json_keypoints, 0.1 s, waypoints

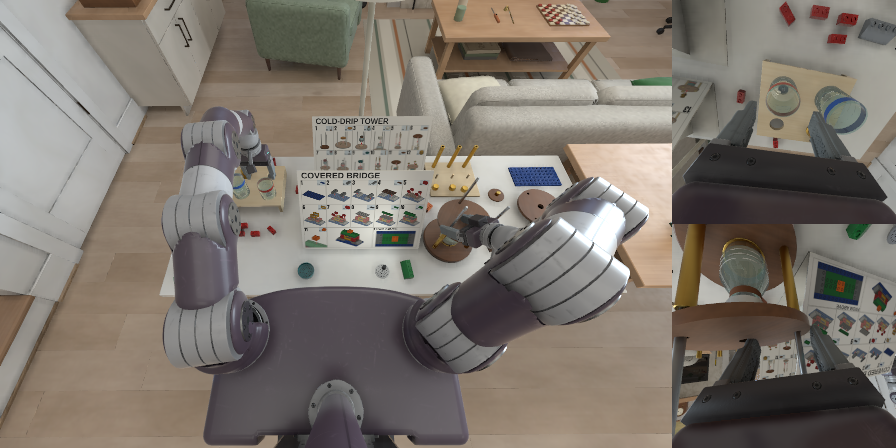R 399 -370 884, 62 35 -70, -50 87 -1, 70. L 597 259 880, 0 0 -100, 0 100 0, 74. Base. Head 0 62. Camera 7 -2 1628, 47 0 -88, 0 -100 0
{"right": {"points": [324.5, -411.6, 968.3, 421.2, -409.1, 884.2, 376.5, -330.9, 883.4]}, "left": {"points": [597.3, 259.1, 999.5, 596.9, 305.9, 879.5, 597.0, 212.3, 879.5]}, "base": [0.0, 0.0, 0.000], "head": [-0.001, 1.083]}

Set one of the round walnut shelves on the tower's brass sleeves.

{"right": {"points": [324.2, -410.6, 958.2, 418.3, -403.5, 874.0, 378.4, -334.1, 873.3]}, "left": {"points": [597.4, 259.2, 999.1, 596.9, 306.0, 879.1, 597.0, 212.4, 879.1]}, "base": [-0.5, -0.5, 0.000], "head": [0.002, 1.072]}
